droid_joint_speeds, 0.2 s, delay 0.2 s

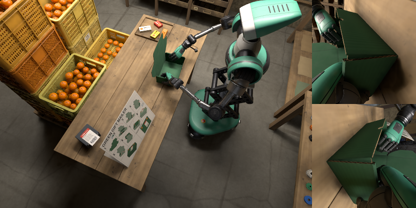R joints 26 48 -47 108 45 -33 -54, 505 -120 42, 67 -7 -74, 10 100 -1, 20, tips 16 32 123, 21 67 125, 4 67 125, -12 64 122, -28 66 110. L joints 18 37 -32 101 55 -41 -81, 528 129 33, 69 4 -72, -1 100 4, 4, tips 15 -39 122, 19 -58 125, 4 -59 124, -12 -60 122, -28 -59 109. Torso joints 289. Base. Camera 380 1030 1409, 10 -45 -89, -97 -24 1

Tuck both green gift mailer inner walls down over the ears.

[-0.07, -0.07, 0.02, -0.06, -0.22, 0.04, 0.07, 0.99, 0.002, 0.009, -0.002, 0.000, -0.012, -0.002, 0.000, -0.005, -0.001, 0.000, 0.000, 0.000, 0.000, -0.006, 0.000, 0.01, -0.01, 0.00, -0.01, 0.00, 0.00, 0.00, 1.00, 0.000, 0.000, 0.000, 0.000, 0.000, 0.000, 0.000, 0.000, 0.000, 0.000, 0.000, 0.000, 0.000, 0.000, 0.000, 0.000, 0.000, 0.000, 0.00]
